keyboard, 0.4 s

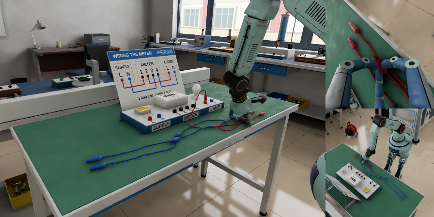R 380 416 989, 39 82 43, -55 58 -61, 11, tips 0 -13 131, 13 6 133, -12 6 133. Base. Camera 423, 1 35 94, 100 -2 0

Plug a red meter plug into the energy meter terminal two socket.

> d1 f1 x11
